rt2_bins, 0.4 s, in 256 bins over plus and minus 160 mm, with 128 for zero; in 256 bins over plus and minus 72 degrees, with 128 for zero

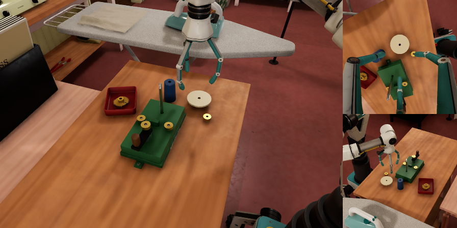R 500 -169 140, 0 1 -100, -71 71 0, 98, tips 0 -56 200, 48 28 200, -48 28 199. Camera 286 424 598, 32 -64 -70, -90 -44 -1

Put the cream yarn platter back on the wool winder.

0 123 107 82 127 128 154 111 128 128 128 128 128 128 128 128 128
